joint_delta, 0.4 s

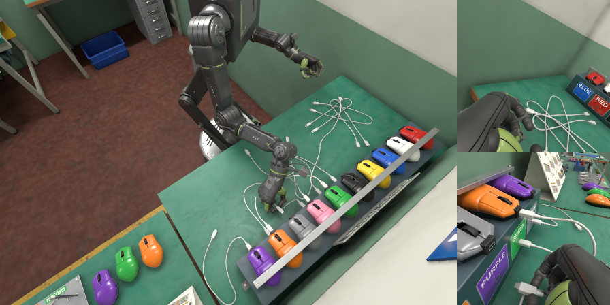R joints 14 14 20 90 -34 -84 106, 443 -553 32, 45 -26 -85, -50 -87 0, 2, tips 17 33 107, 19 56 110, 7 45 63, -10 43 56, -22 42 51. L joints -18 16 -24 128 -15 -40 95, 401 72 95, 50 -72 -47, -82 -57 0, 10, tips 17 -29 106, 17 -65 108, 6 -43 74, -10 -40 66, -21 -39 59. Torso joints 459. Base. Camera 408 -801 855, -24 42 -87, 91 41 -5

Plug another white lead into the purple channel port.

R539507488448476477501498t501508496i502491494m500500500r499500500l500500500 L501500500499500500500501t500501500i500500500m500500500r500500500l501500499 B500500500
